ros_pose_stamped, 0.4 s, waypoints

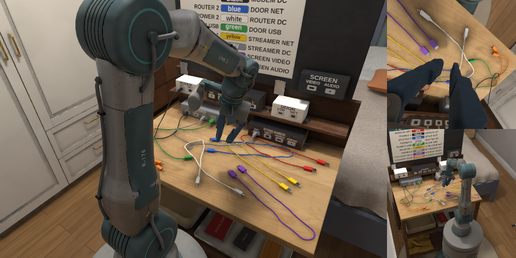R 431 -46 150, 5 21 -98, -8 97 21, 19. Base. Camera -217 -268 645, 74 37 -56, 42 -91 -5
pose: {position: {x: 0.4307, y: -0.0461, z: 0.1499}, orientation: {x: -0.036, y: 0.993, z: 0.107, w: 0.030}}
gripper: {position: 0.0190}
base: {forward: 0.0000, left: 0.0000, turn_left: 0.000}

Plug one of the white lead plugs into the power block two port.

pose: {position: {x: 0.4186, y: -0.0361, z: 0.1354}, orientation: {x: -0.274, y: 0.954, z: 0.118, w: 0.000}}
